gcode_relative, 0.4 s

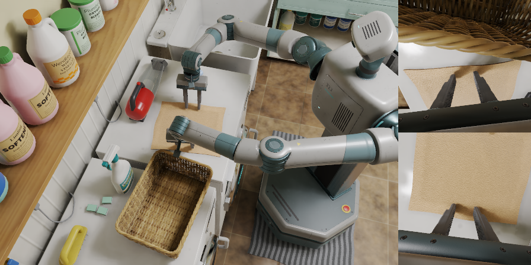R 505 -441 876, 9 12 -99, 79 -61 0, 46. L 632 -273 877, -15 -25 -96, 83 -55 2, 46. Camera 929 456 2183, -24 -48 -84, -87 49 -3

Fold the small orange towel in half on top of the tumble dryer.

T1 G91 G1 X-0.2 Y0.0 Z-4.8
T2 G91 G1 X-0.2 Y-0.7 Z-4.8
